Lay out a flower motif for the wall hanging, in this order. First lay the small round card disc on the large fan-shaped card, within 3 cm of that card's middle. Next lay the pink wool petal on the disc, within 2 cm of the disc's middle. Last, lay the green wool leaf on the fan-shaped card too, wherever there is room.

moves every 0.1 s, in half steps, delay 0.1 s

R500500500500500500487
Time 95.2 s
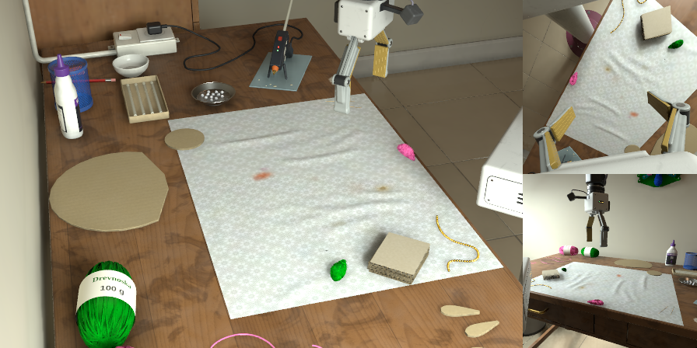C534 R542658552500600500449500414144

R490502504
R477506510500500500474
R453510519503498503500
R431516531502498506461
R407520539506496510500
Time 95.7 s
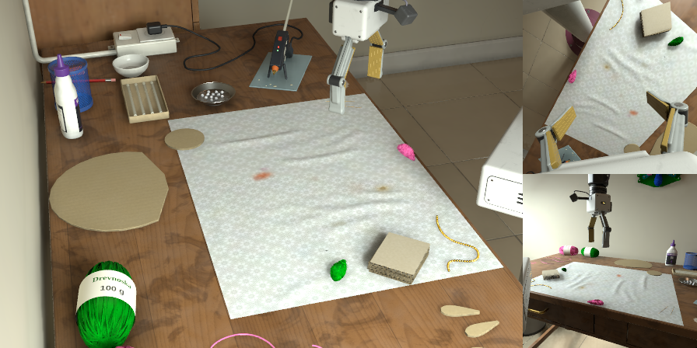C534 R538659553499600501449500414122

R387524547509494516484
R373528552513492521500
R368528556512490524500
R366530556512490524500
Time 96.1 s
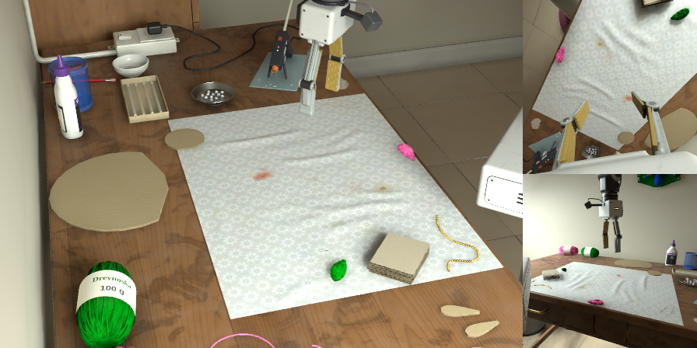C534 R519663561491599505452500412093

R366528556512490526500
R364530557512492526500
R364528557512492526500
R363530555512492526500
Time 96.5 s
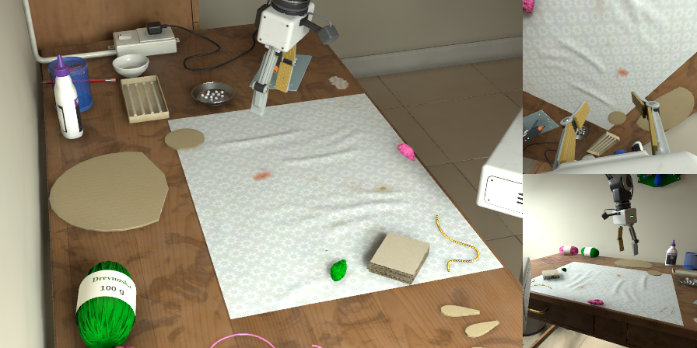C534 R497668570478597511457500410093

R364530554511490525500
R367532554511490525500
R371536553511490525500
R387538547508492522500
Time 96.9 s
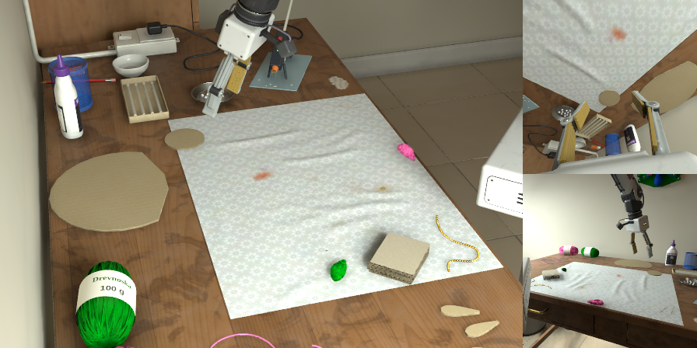C534 R475673580465593515462500408093

R407538539506494516500
R431532528504498510500
R453530519
R474522512501500504500
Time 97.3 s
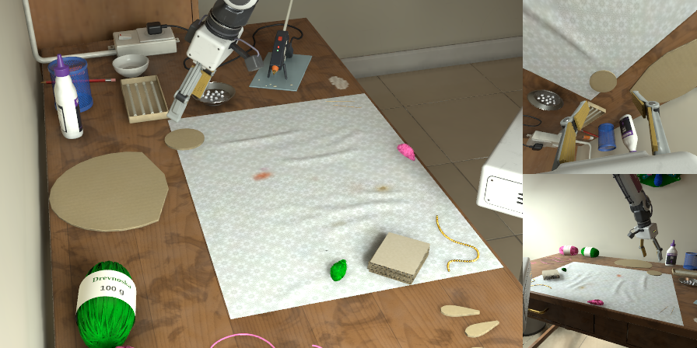C534 R460679586458589516465500406093

hold
hold
hold
R500502500
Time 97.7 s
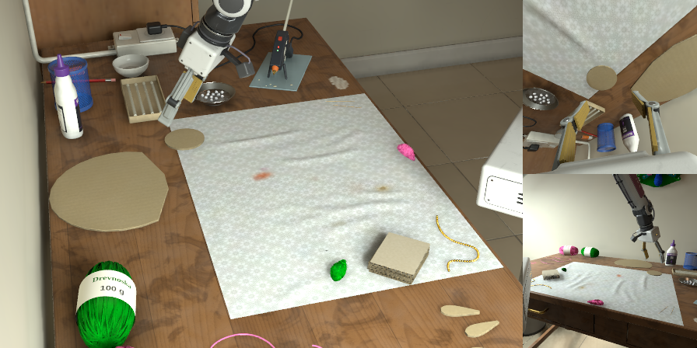C534 R458682587456588517465500406093

R502510509
R503522516
R504542520
R503558516
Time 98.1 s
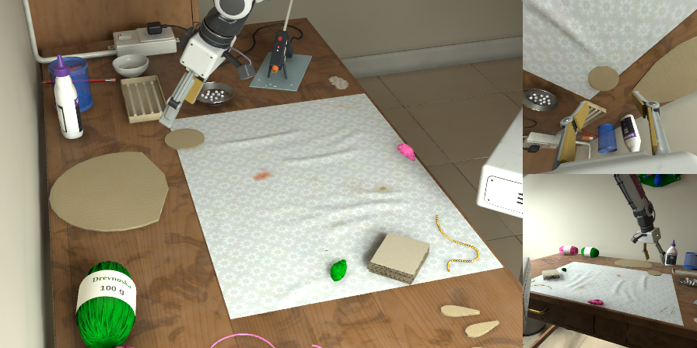C534 R459684589456588517465500406092

R502564509
R501556504
R500544500
R500532500
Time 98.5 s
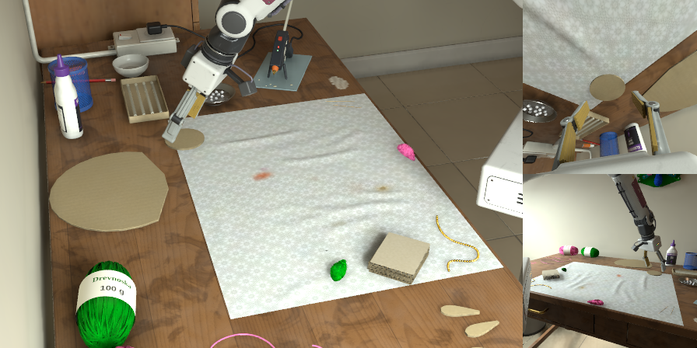C534 R459694590456588517465500406093

R500524500
R500516500
hold
hold
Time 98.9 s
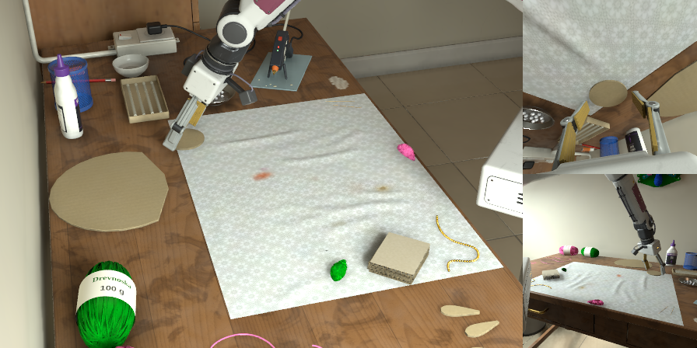C534 R459697590456588517465500406093

hold
hold
R500502500
R500502500500500500484
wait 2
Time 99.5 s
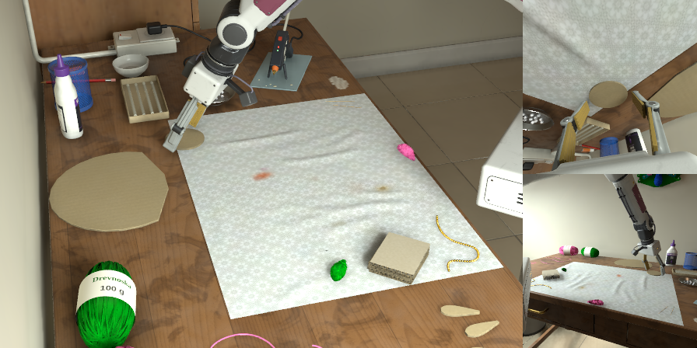C534 R459698590456588517465500406093

hold
hold
hold
hold
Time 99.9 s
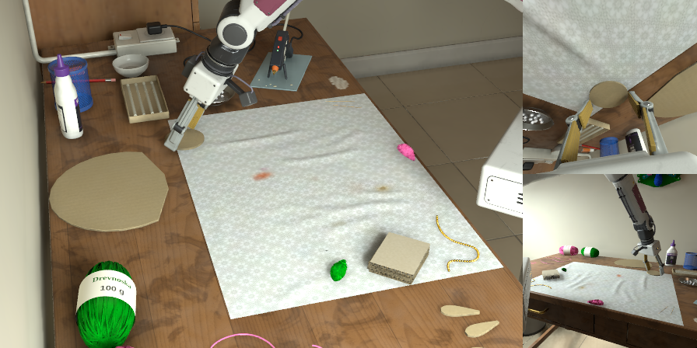C534 R459698590456588517465500406079

R500490500
R500480500
R500464500
R501458502
R501456502
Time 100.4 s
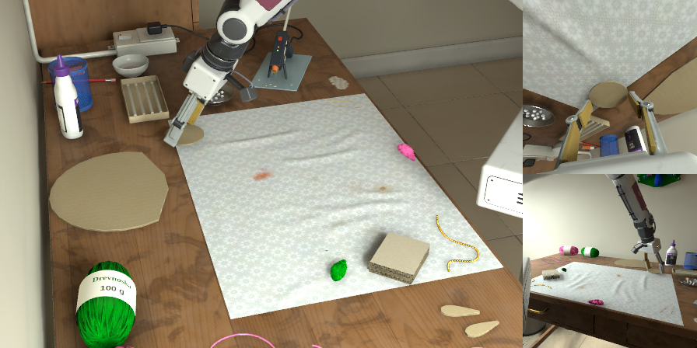C534 R459693590456588517465500406079

R501464502
R500476500
hold
hold
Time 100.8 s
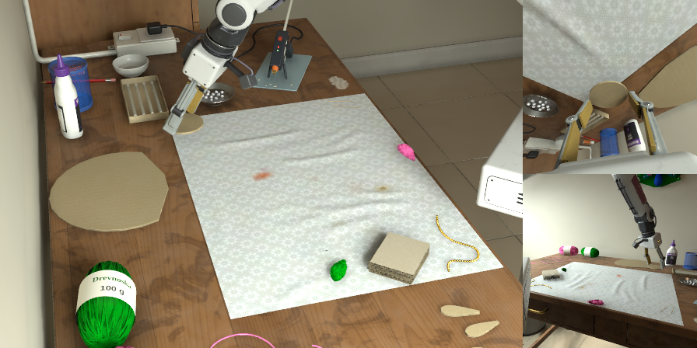C534 R459688590456588517465500406079

hold
R492498488
R483494475500498500500
R469492452500496500500
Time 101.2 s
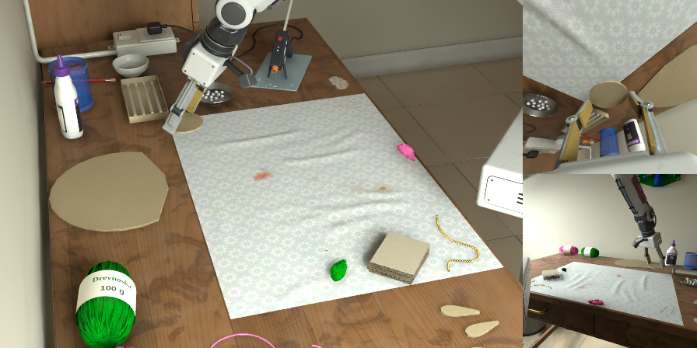C534 R458688589456588516465500406079

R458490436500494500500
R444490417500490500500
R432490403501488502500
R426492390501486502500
